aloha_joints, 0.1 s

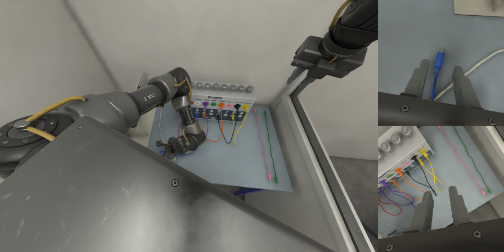R joints 133 15 -112 105 -69 17 0, 546 -110 1353, 34 0 -94, 0 -100 0, 25. L joints 74 3 -143 112 -75 -15 129, 277 288 897, -12 56 -82, 97 23 1, 36. Torso joints 926. Base. Head 28 58. Camera 111 32 1607, 46 25 -85, 47 -88 0
[1.288, 0.051, -2.498, 1.950, -1.314, -0.253, 2.252, 0.33, 2.316, 0.253, -1.949, 1.834, -1.206, 0.302, -0.002, 0.22, 0.926, 0.000, 0.000, 0.000, 0.489, 1.018]

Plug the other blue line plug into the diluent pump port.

[1.270, 0.068, -2.516, 1.936, -1.299, -0.284, 2.215, 0.19, 2.316, 0.251, -1.949, 1.833, -1.206, 0.303, -0.001, 0.22, 0.926, 0.000, 0.000, 0.000, 0.489, 1.015]
